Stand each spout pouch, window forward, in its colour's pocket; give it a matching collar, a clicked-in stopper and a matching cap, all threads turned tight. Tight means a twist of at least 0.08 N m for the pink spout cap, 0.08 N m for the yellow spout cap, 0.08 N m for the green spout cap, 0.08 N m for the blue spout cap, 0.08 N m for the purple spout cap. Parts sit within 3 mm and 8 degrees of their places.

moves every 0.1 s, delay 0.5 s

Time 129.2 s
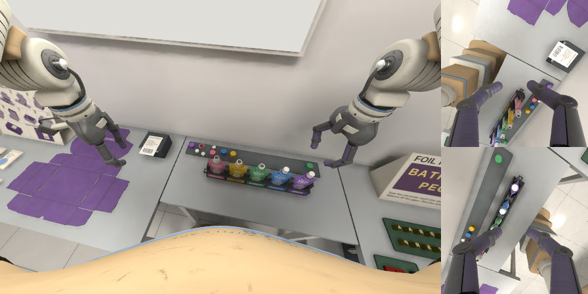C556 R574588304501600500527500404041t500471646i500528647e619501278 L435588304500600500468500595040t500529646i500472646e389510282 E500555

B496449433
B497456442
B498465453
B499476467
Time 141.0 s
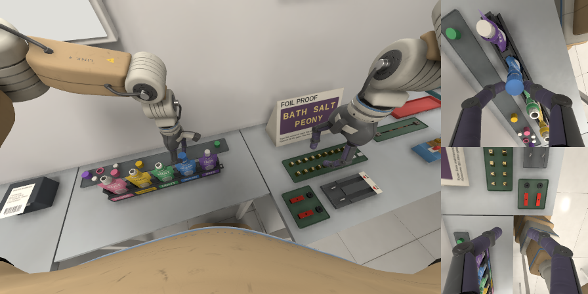C556 R572588304501600500527500404041t500471646i500528647e619510282 L467619321501600500486500401025t500521646i500479646e421527303 E500555

L499500498501542500500t500489497i500516495e505490499
L499500498501552500500
L499499498500556500500
L499499498500557500500
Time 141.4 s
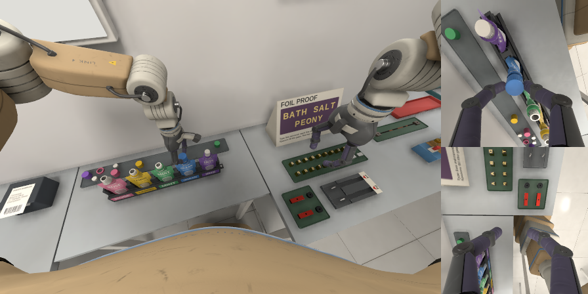C556 R573588304501600500527500404041t500471646i500528647e619510282 L467620321501600500485500401025t500521646i500480646e421527304 E500555

L499500499500558500500
L499500499500558500500e509491499
L499500498500557500500
L498500498500558500500
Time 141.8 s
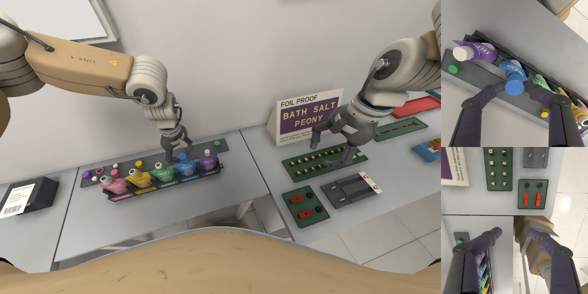C556 R572588304500600500527500404041t500471646i500528647e619510282 L467620321501600500423500436024t500521646i500480646e423523303 E500555

L498500498500557500500
L498500499500558500500
L498500499501557500500e504499500
L498500499501558500500e501503501
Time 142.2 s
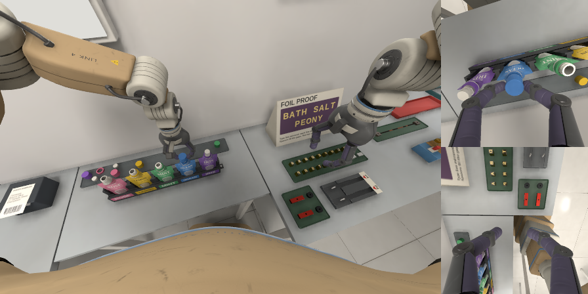C556 R572588304501600500527500404041t500471646i500528647e619510282 L467620321500600499400500501024t500521646i500480646e424521303 E500555

L498500499500558500500
L498500499500557500500e501503501
L498500499500557500500
L498500499500556500500e500504501
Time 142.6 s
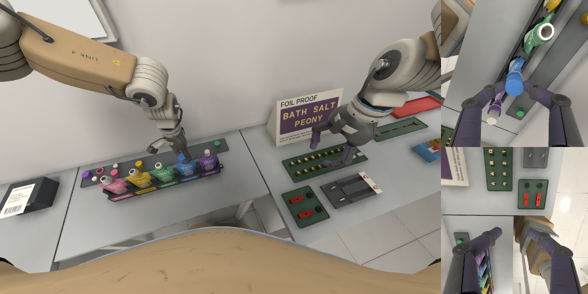C556 R572588304500600500527500404041t500471646i500528647e619510282 L466621321500600499432500573024t500520646i500480646e427517302 E500555

L498500499501557500500
L498500500501558500500e499504501
L499500500500558500500
L499500499500558500500e500504501
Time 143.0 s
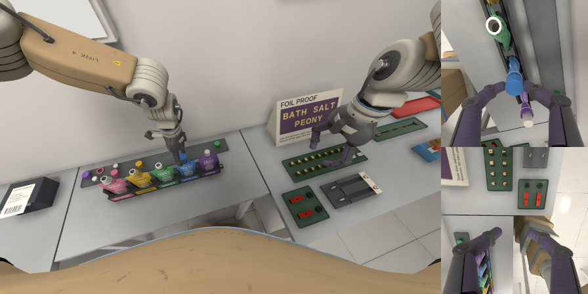C556 R572588304500600500527500404041t500471646i500528647e619510282 L466621321500600500506500600024t500520646i500480646e427517302 E500555

L499500499500558500500
L498500499500558500500e499504501
L499500499500558500500
L499500499501557500500e499504501
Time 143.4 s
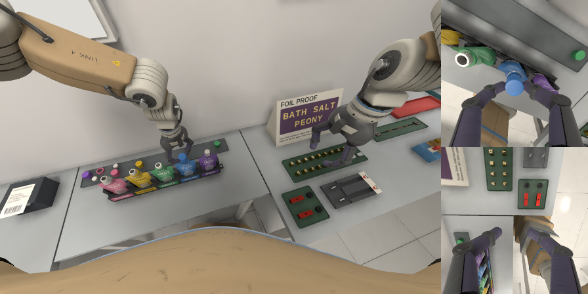C556 R572588304500600500527500404041t500471646i500528647e619510282 L466621321500600500576500565024t500521646i500480646e427517302 E500555

L499500499501558500500
L499500499500557500500
L499500499500552500500
L499500499500543500500
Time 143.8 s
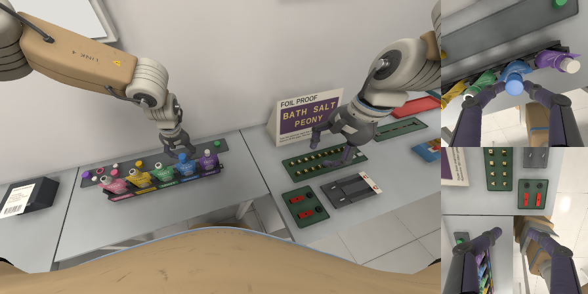C556 R572588304500600500527500404041t500471646i500528647e619510282 L466621321500600500599500490024t500521646i500480646e427517302 E500555

L499500499500525500500
hold
hold
hold
